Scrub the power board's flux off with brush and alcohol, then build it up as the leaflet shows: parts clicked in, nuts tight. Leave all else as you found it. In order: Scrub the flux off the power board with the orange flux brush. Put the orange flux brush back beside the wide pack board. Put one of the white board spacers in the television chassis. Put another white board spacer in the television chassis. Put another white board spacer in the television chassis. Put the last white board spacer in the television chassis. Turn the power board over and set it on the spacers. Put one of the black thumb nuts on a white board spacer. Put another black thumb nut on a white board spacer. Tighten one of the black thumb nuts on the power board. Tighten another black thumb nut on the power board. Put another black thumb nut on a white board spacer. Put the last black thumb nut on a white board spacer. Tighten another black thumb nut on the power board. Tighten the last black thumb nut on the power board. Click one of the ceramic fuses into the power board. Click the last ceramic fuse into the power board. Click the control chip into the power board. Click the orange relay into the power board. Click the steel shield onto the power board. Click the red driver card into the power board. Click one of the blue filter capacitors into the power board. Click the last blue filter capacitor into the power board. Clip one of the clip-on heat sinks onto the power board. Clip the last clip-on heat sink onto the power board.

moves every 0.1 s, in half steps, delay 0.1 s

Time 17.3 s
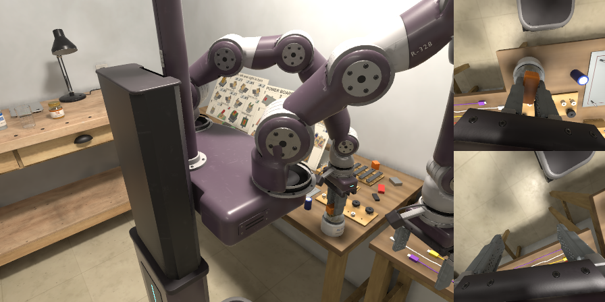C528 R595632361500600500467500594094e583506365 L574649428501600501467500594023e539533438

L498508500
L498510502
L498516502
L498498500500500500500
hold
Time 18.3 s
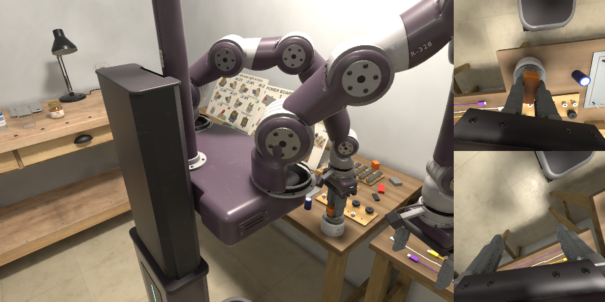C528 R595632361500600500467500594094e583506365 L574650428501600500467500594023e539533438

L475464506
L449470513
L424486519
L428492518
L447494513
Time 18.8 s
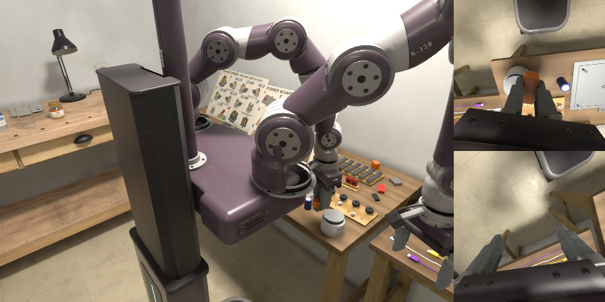C528 R595632361500600500467500594094e583506365 L561644432502600500467500594023e533523440

L470498507
hold
hold
hold
hold
B501504500
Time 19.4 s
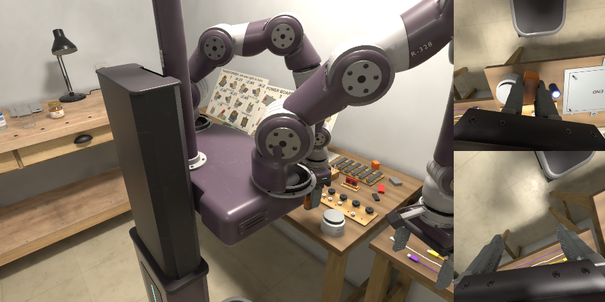C528 R595632361500600500467500594094e583506365 L557644433501600501467500594023e532522440

B502510500
B503517500
B504524500
B505530501
B506536501
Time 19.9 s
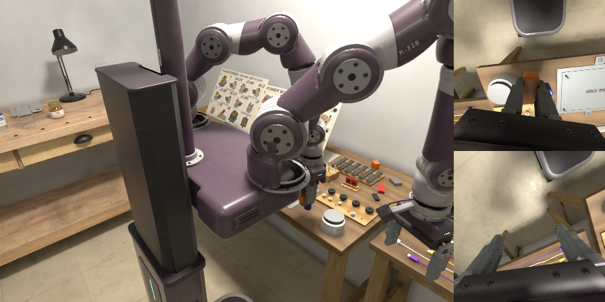C528 R590632371500600500467500594094e578506375 L552644442501600501467500594023e527522450

B507543500
B508548500
B508553501
B509558501
B510561501
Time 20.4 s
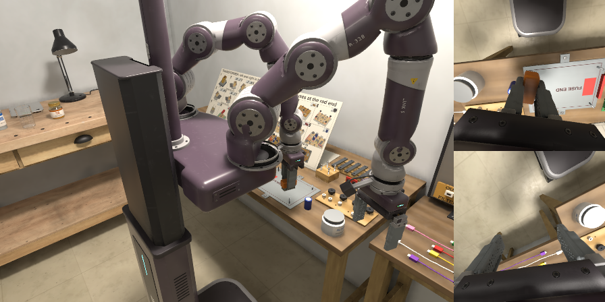C528 R579632393500600500467500594094e565506399 L541644464501600501466500594023e515522474

B511564501
B511567501
B511569501
B512570501
B512570500
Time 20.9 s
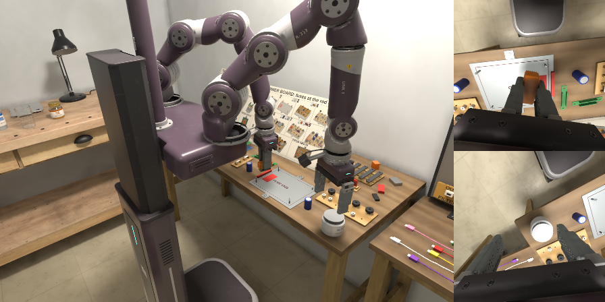C528 R563632426500600500466500594094e548506433 L524644497501600501466500594023e498522508

B512571500
B511570501
B511567501
B511565501
B510562501
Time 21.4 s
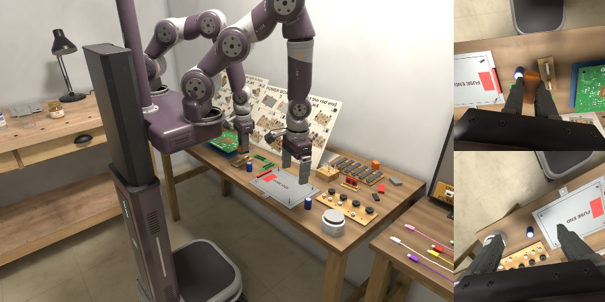C528 R545631461500600500466500594094e531506467 L506644532501600500466500594023e480522542

B509559501
B509554501
B508549500
B507544500
B506537501
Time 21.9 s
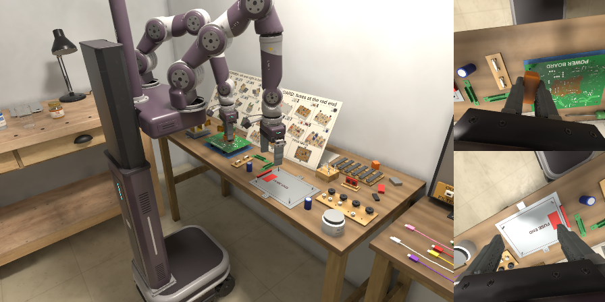C528 R531632488500600499466500594094e518506493 L492644559501600500466500594023e466522568

B506531501
B505525500
B503518500
B501511500
B501505500
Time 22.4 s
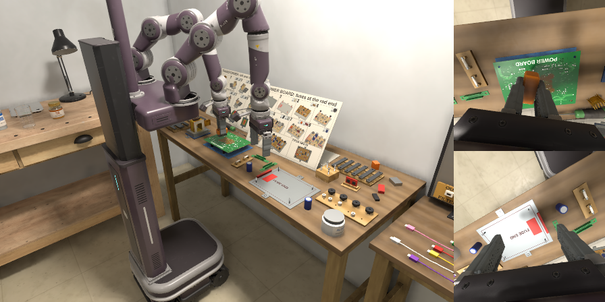C528 R525631501500600499466500594094e512506504 L486644572501600500465500594023e461522579

hold
hold
hold
hold
hold
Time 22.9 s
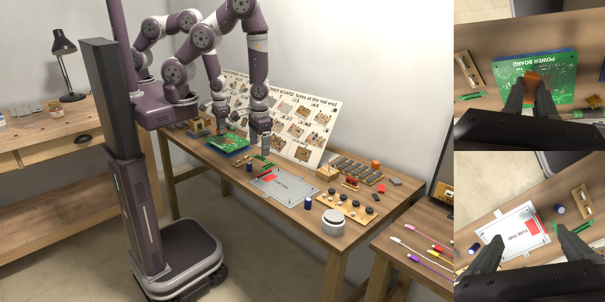C528 R525632502500600500466500594094e512506505 L486644572501600501465500594023e461522579

hold
hold
L498500498500516500500
L499504496500536500500
L501506494500550500500
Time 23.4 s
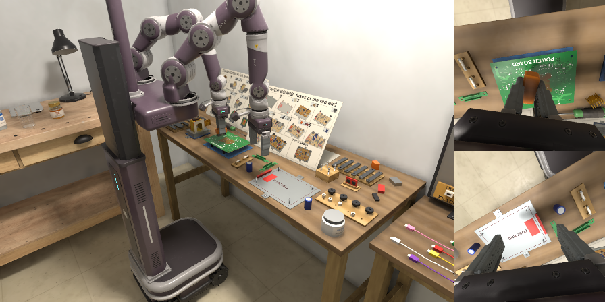C528 R524632502500600500466500594094e512506505 L486645572501600501478500598023e461523579

L501506494500560500500
L499508494498566500500
L499508492498566500500
L501508492500566500500
L501508492500568498500
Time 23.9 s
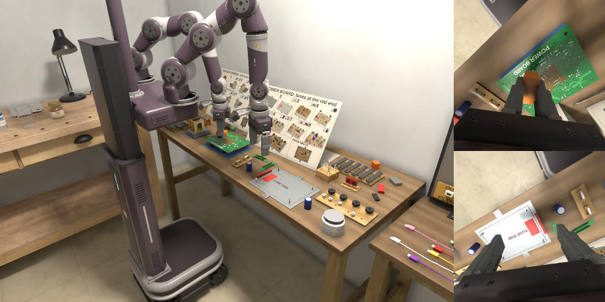C528 R524632502500600500466500594094e512506505 L486647570501600500532500595023e462525578

L499510492500566498500
L499512492500562500500
L499520496500546500500
L500524498498528500500
L498516500
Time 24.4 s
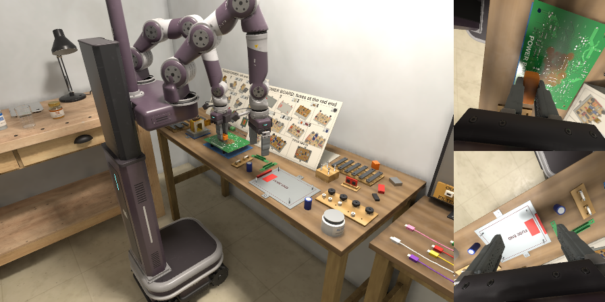C528 R524632502500600500466500594094e512506505 L487653568500600499577500564023e464530576

hold
hold
L496498499500502500500
L498498500
hold
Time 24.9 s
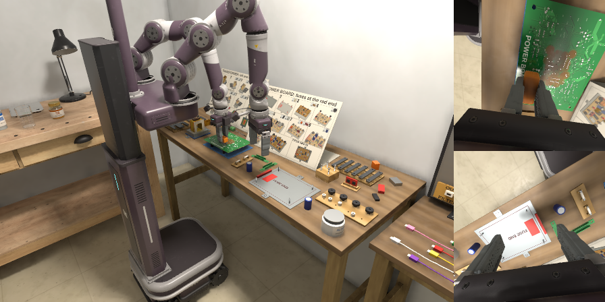C528 R524632502500600500466500594094e512506505 L487653568500600499578500562023e464531576

L497500504
L499510518502498500500
L503520529
L502516521
L504506513
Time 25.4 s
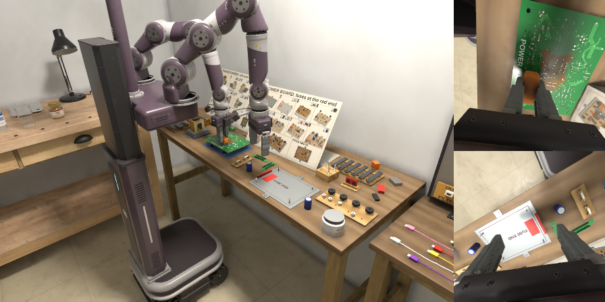C528 R524632502500600500466500594094e512506505 L488656572500600499578500563023e466534579

L522502522
L548504541
L560504551500500498500
L550502548
L506502509
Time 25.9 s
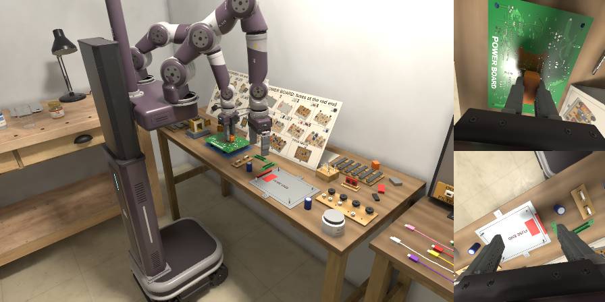C528 R524632502500600500466500594094e512506505 L498657581500600500578500563023e469537587

L461502469
L436502450
L439502453
L483502491
L533502532
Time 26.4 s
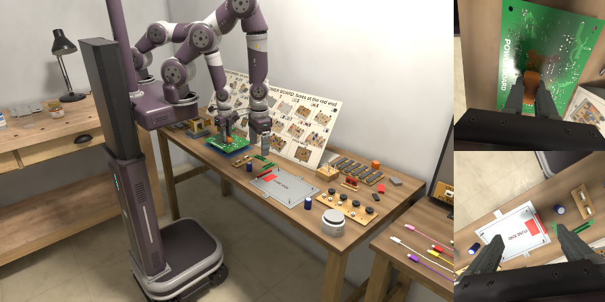C528 R524632501500600500466500594094e512506505 L489657574501600500578499563023e466534581

L558502551
L553504546
L508504510
L459502468
L434502448
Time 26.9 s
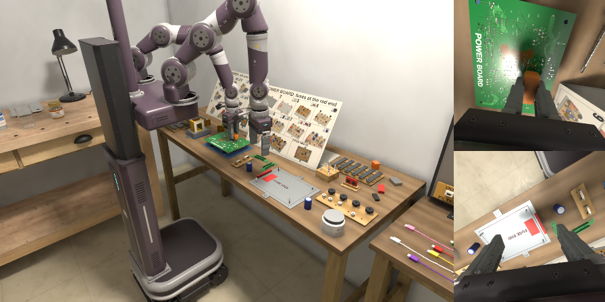C528 R525632502500600500466500594094e512506505 L498657581501600500578499563023e468536584

L441502455
L485502493
L533502532
L556504551
L553504554
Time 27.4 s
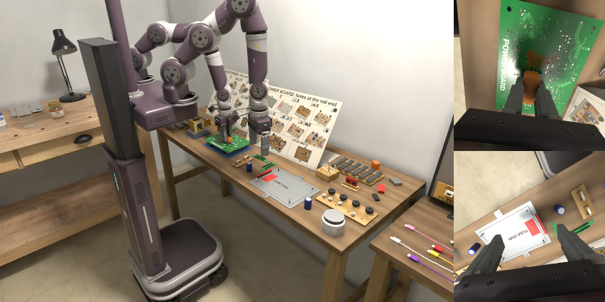C528 R524632502500600500466500594094e512506505 L495657578500600500578500563023e468536585

L510504561
L463502558
L438502517
L432502472
L432502449
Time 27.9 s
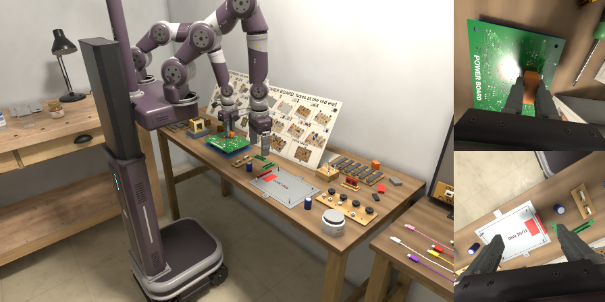C528 R524632502500600500466500594094e512506505 L492657588501600500578499563023e467534590

L441502453
L485502491
L533504532
L556504551
L553502546
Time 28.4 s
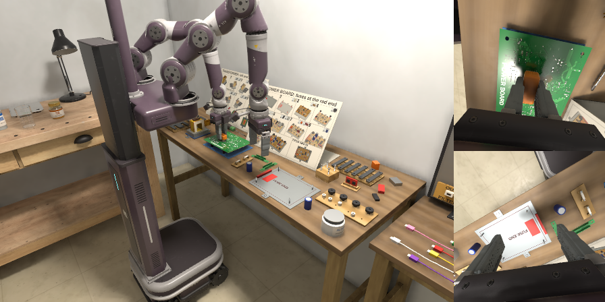C528 R524632501500600500466500594094e512506505 L489657586500600500578500563023e467534591

L508504510
L461502469
L434502448
L439502453
L485502491
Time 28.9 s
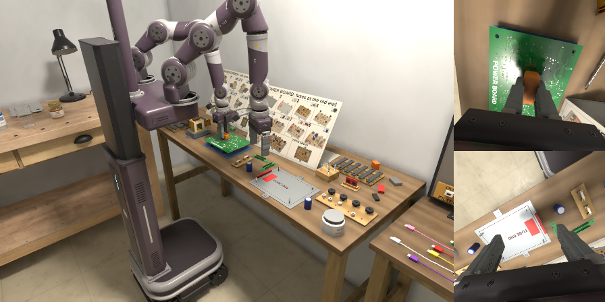C528 R524632501500600500466500594094e512506505 L485657583501600500578499563023e465532585

L533502532
L556504551
L553504546
L508504510
L459502468
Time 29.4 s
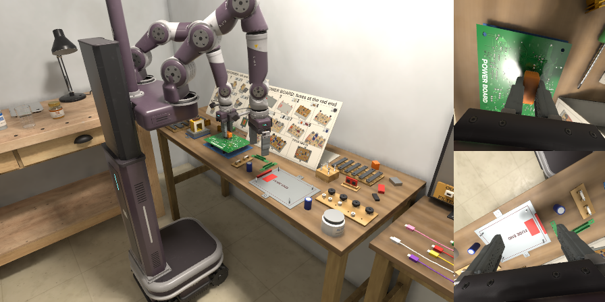C528 R524632502500600500466500594094e512506505 L494657590500600499578500563023e468535592

L434502448
L436502450
L457502470
L482502489
hold
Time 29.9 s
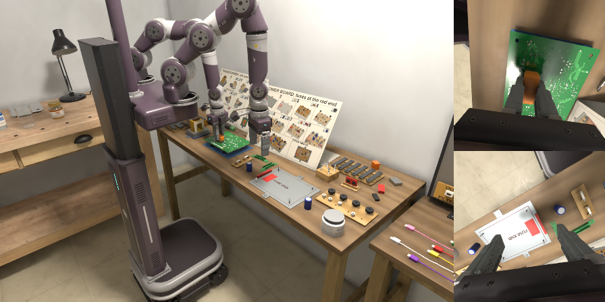C528 R524632501500600500466500594094e512506505 L482657580501600500578499563023e464532584

hold
L498474500
L498446500
L496420501
L494408509500496500500
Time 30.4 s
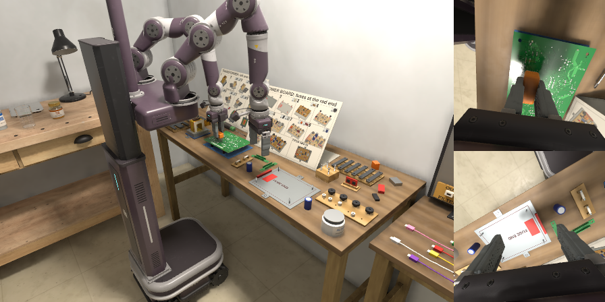C528 R525632502500600500466500594094e512506505 L482649580501600500578499563023e460523585

L485422538500482502500
L477448571500466502500
L474476591502456502500
L470492600502452502500
L468498602502452500500
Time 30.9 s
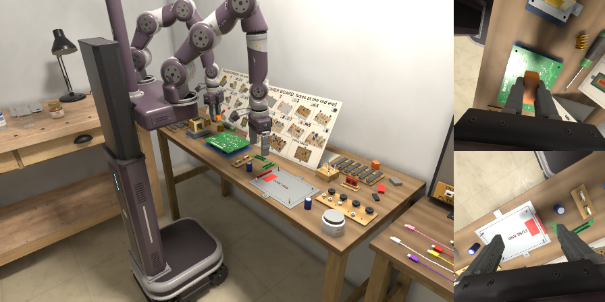C528 R524632502500600500466500594094e512506505 L478634596501600499559500581023e454511599

L466498602502452500500
L468498602502452500500
L467500604502450500500
L467500604502452500500
L468498602502454502500
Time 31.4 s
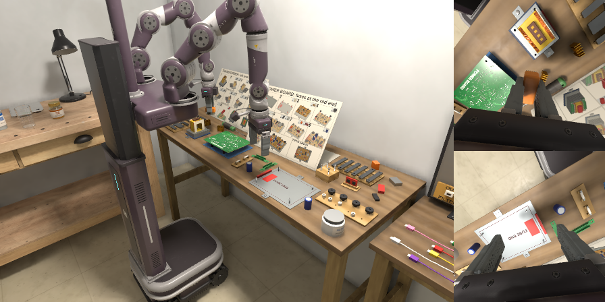C528 R524632502500600500466500594094e512506505 L470634624501600499517501599023e448511619

L470498602502454502500
L468500602504456501500
L468498602504458501500
L468498602502458500500
L468500602502462500500
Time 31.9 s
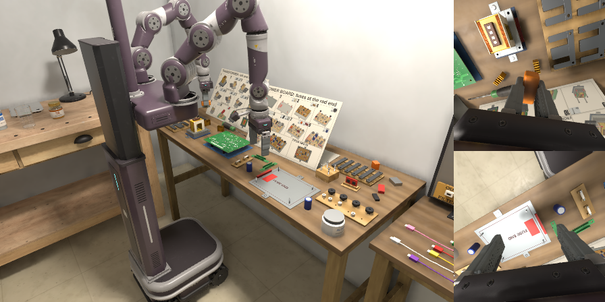C528 R524632502500600500466500594094e512506505 L463634652500600499475501597023e440514637

L470500602502464500500
L470498602502464502500
L470498602502464502500
L468498602502464500500
L468500602502464500500
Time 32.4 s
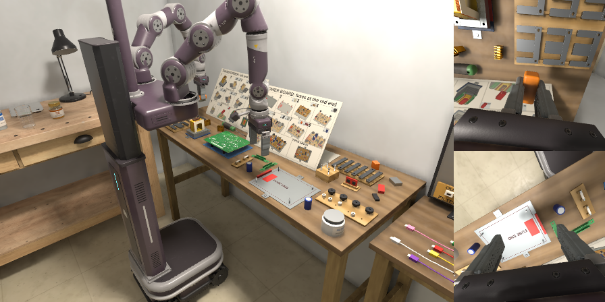C528 R524632502500600500466500594094e512506505 L456634680500600499444501583023e432520651

L470500602502464500500
L470502600502466500500
L472516589502468500500
L477534575502472500500
L486556544504484501500
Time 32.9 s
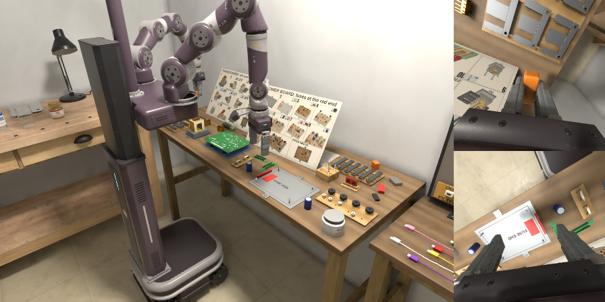C528 R524632502500600500466500594094e512506505 L449637706500600499421501562023e426534663

L495574517504494501500
L497580504
L498578498
L498568498
L498554498
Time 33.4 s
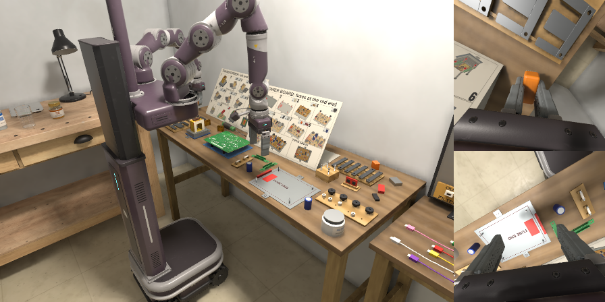C528 R524632502500600500466500594094e512506505 L447657711499600499418500558023e427552667

L500530498
L500508498
hold
L498498498
hold
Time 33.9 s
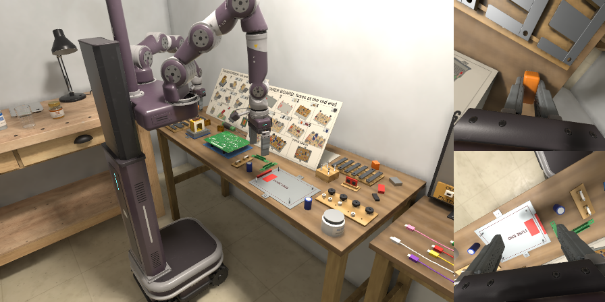C528 R524632502500600500466500594094e512506505 L448663711500600500418499558023e427555667

hold
L498502500
L500506500
L500508500
L500508498500500498500
L498508498
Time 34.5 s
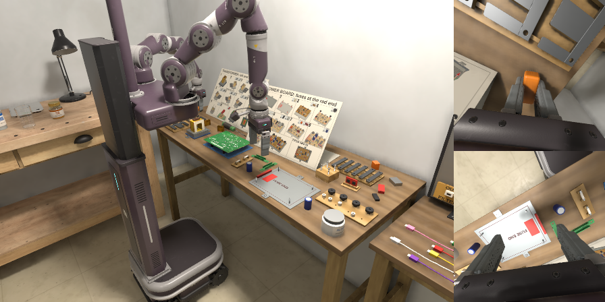C528 R524632502500600500466500594094e512506505 L448664711500600500418500558023e427557667

L498498498500500500500
hold
hold
L498498500
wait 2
R495504526500496500496 L498498498500500500513
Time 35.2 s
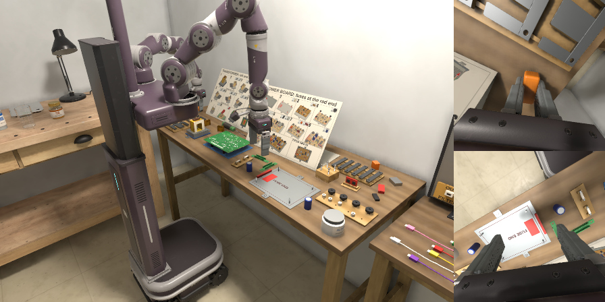C528 R524632502500600500466500594094e512506505 L448664711500600500418500558023e427557667

R492510555500492500490 L498494498
R490514581500488500500 L498474500
R485518597500484500494 L496450499
R484520601500484498500 L486428489
R484520601500484498496 L472418475498502500500
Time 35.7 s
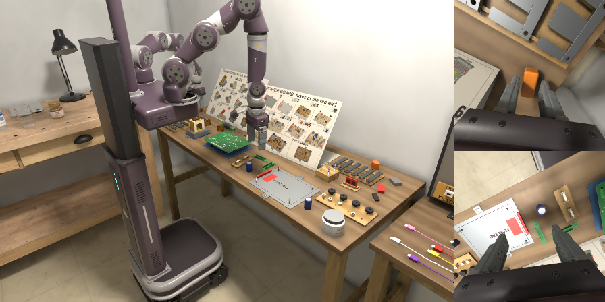C528 R522635522499600500456500590078e516509524 L447657710500600501418500558036e426547666

R486518601500484500500 L453434457498504500500
R486518601502486500497 L435456442498504500500
R488518603502488500500 L426468434498504502500
R490518604502488498500 L425470432498504502500
R490520604502490498500 L425472432
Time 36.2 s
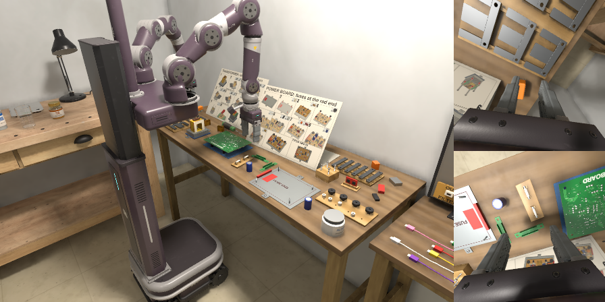C528 R518641550499600499445500584071e513515550 L432643697500600501420500560036e417526660

R490520604502492498500 L423472430
R490518602502492498500 L425472430
R492516602500492500500 L425472432
R492520604500494500500 L425472432498498502500
R491526596502494498500 L428474435498496502500
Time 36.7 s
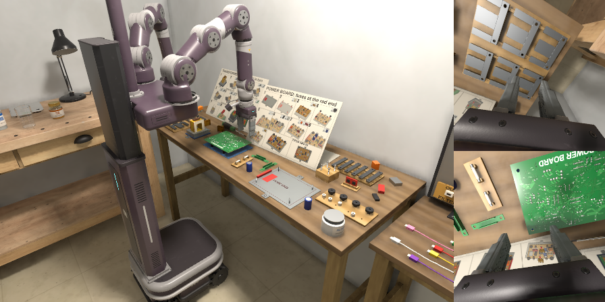C528 R515647579500600499439501579071e504523570 L411636680500600500420500561036e404513653

R493538562 L443478445
R496544524 L461484459498498500500
R499530504 L480492476
L492496490
L497498495500500502500
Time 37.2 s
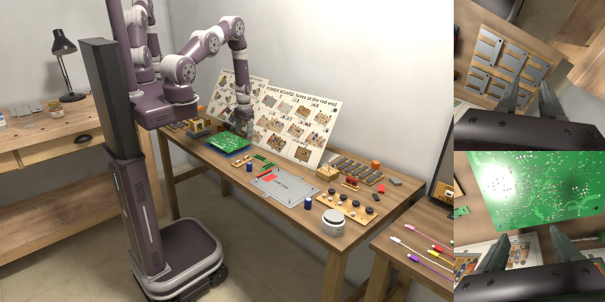C528 R514656590500600500437500578071e503531576 L400632670501600500419501559036e398508648

hold
hold
hold
L500498498
R501500496
R503500494 L501498496
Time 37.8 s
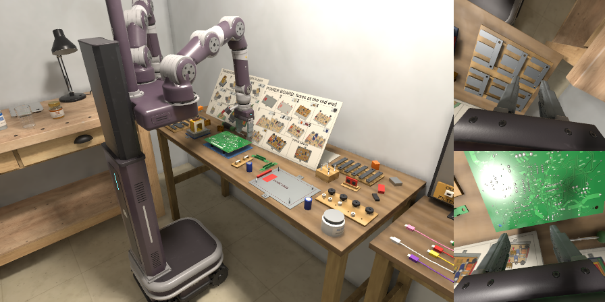C528 R514655590500600500437500578071e503531576 L400632670500600500419500559036e398508648

hold
hold
hold
R500510502
R501522506
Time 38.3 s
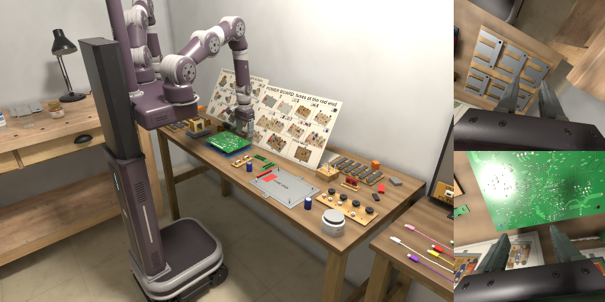C528 R514656590500600500437500578071e503532576 L400632669500600500419500559036e398508648

R501528508500498502500
R501524508
R498516502
R491508494
R488502490
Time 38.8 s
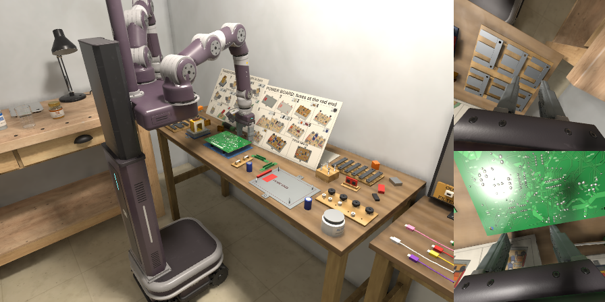C528 R514662592499600500437500577071e504538578 L400632670500600500419500559036e398508648

R486500487
R484500487
R484498487
R486498487
R486496487
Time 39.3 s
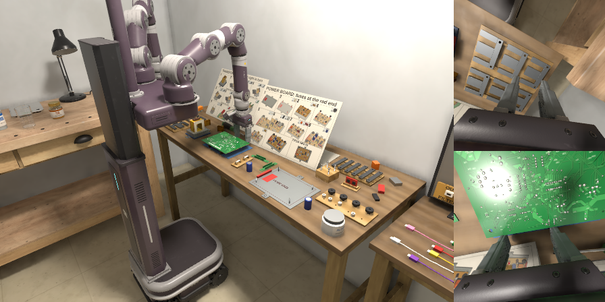C528 R511663589500600500437500577071e503537578 L400632670500600500419500559036e398508648

R493484493
R502470498
R506464501
R504464501
R502478500
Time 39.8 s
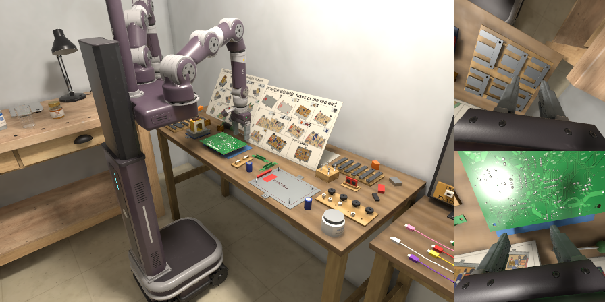C528 R510656588500600500437500577071e501530577 L400632669500600500419500559036e398508648

hold
R500498498
hold
R498496498
R498486498
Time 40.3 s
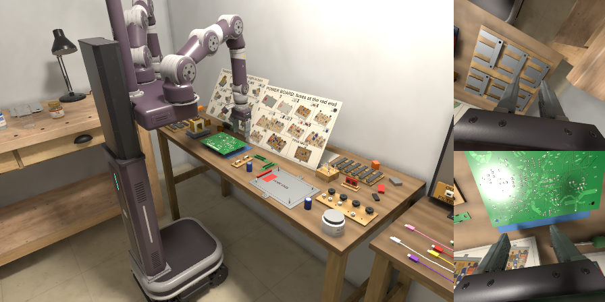C528 R510654589499600500437500577071e501529576 L400632670500600500419500559036e398508648

R500474498
R500470498
R500472498
R499484496
hold
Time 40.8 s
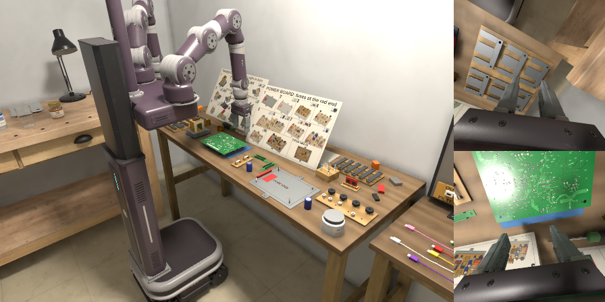C528 R510648589500600500437500577071e499524575 L400632669500600500419500559036e398508648

hold
hold
R500498498 B500498500
B499492500
B497484500
B496475499
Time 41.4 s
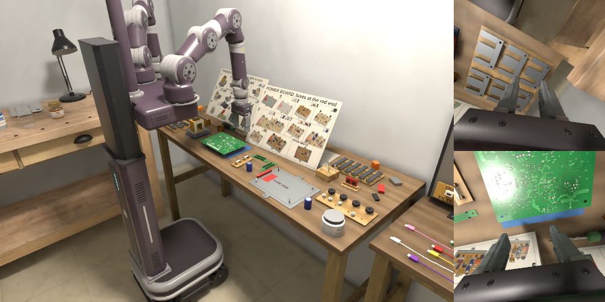C528 R511648587500600500437500577071e501524571 L401632668500600499419501559036e400508645

B495466499
B493459500
B492453500
B492447499
B491442499
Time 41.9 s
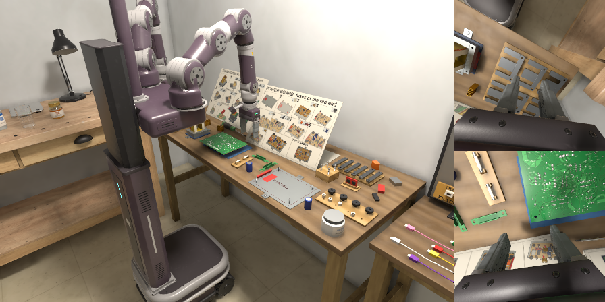C528 R522648567499600500437500578071e513524550 L411632648500600500419500559036e411508624

B490437499
B490434499
B490433498
B489432498
B489432499
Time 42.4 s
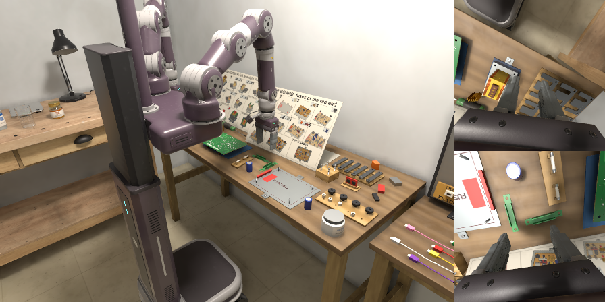C528 R539648534499600500437500578071e530524517 L429632616500600500420500560036e429508592

B490434499
B490436499
B490441499
B491445499
B492451499
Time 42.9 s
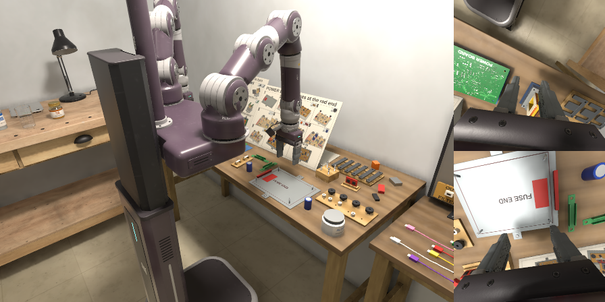C528 R555648503499600500438499578071e546524487 L446632585500600500420500560036e445508561

B493457500
B495464500
B496472499
B497481499
B498490500
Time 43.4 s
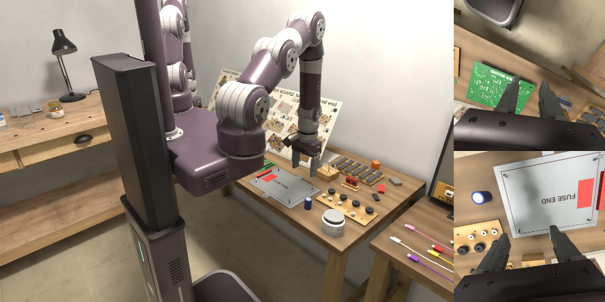C528 R565648484499600500438499578071e554524470 L456631567500600500420500560036e454508545

hold
hold
hold
hold
hold
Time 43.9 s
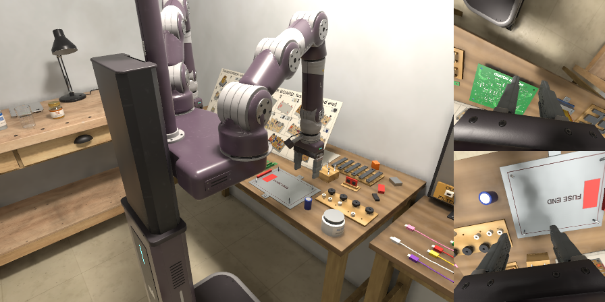C528 R565648484499600500438500578071e554524469 L456632566500600500420500560036e454508544

R506502489500482500495
R513506484500462500488
R520512481500446500500
R523514476502436500492
R525514474502432500500
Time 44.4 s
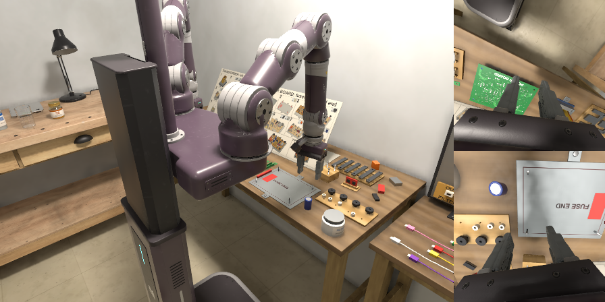C528 R569650480499600500416500555051e558526467 L456632566500600500420500560036e454508544

R527514474500430500493
R525514474500428500500
R525512474500430498493
R525514474500430498500
R523516476500434500500
